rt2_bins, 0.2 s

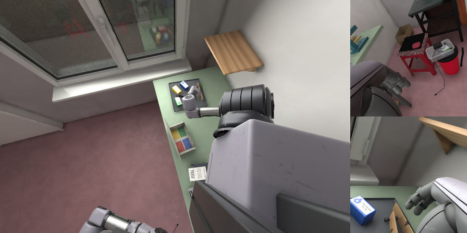R 191 -543 168, 13 -30 -94, -30 -92 25, 80, tips 15 -1 124, 25 94 126, 5 95 125, -11 40 66, -27 38 59. L 383 390 70, 8 4 -100, 92 -39 6, 96, tips 15 12 123, 26 -105 124, 5 -106 125, -16 -106 122, -40 -102 103. Base. Head -74 69. Camera 175 -54 924, 10 -35 -93, -96 -27 0

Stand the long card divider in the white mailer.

0 112 103 117 134 119 85 91 128 134 128 127 123 128 128 123 128 128 128 128 128 128 128 128 128 128 128 128 128 0 128 128 128 128 128 128 128 128 128 128 128 128 128 128 128 128 128 128 128 128
